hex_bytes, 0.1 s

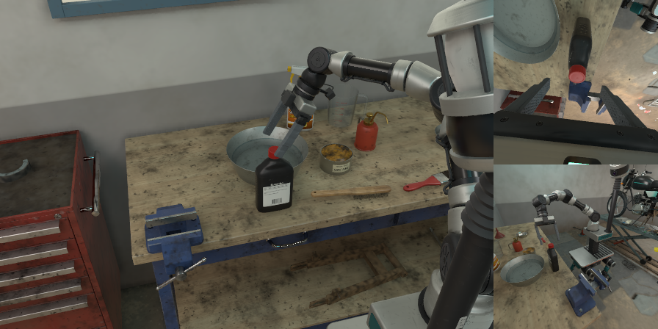R 63 752 1111, -49 87 -12, 24 0 -97, 110. Camera 1906, -1 60 80, 100 2 0

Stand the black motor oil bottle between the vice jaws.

8798028DC8008008003A3
